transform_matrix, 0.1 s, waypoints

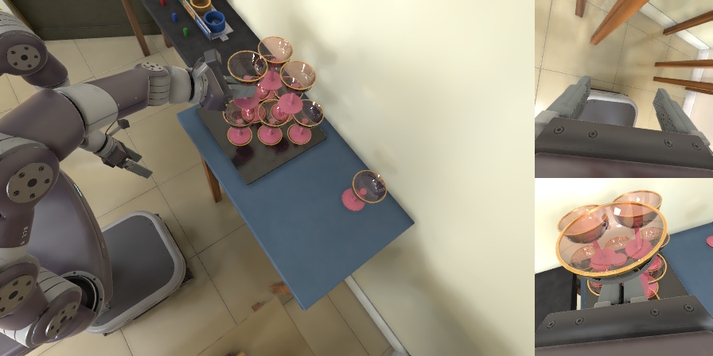R 621 -4 988, 89 -14 -43, -16 -99 0, 9. L 304 154 628, 40 -33 -85, 6 -92 39, 94. Base. Camera 367 -372 1515, 28 27 -92, 82 -56 9
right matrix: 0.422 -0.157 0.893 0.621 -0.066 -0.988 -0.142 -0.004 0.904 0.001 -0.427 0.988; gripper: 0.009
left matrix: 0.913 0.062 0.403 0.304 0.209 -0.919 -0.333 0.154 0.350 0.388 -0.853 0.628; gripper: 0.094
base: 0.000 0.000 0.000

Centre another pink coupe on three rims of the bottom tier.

right matrix: 0.421 -0.157 0.893 0.638 -0.066 -0.988 -0.143 -0.007 0.905 0.001 -0.426 0.978; gripper: 0.007
left matrix: 0.911 0.059 0.407 0.303 0.211 -0.917 -0.338 0.154 0.353 0.394 -0.848 0.628
